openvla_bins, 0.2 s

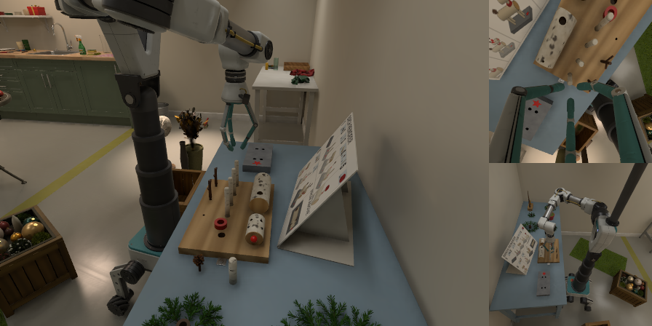R -27 -57 877, -1 88 47, -99 -7 12, 28, tips 0 -20 200, 18 11 200, -18 11 200. Base. Camera 511, 1 -89 -46

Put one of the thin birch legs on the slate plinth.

129 139 135 127 127 127 41 128 128 128 128 128 128 128 128 128 128 128 128
